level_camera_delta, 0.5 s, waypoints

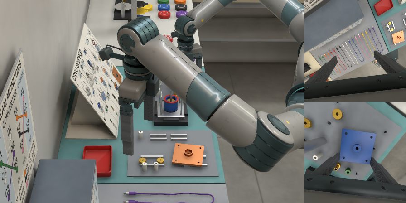R 151 1173 1789, 3 100 -8, 93 0 36, 104. L -24 767 955, 0 100 0, 34 0 94, 128. Base. Camera 1979, 1 58 82, 100 -1 0

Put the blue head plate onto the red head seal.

R496344478501484501488 L500500500 B500500500
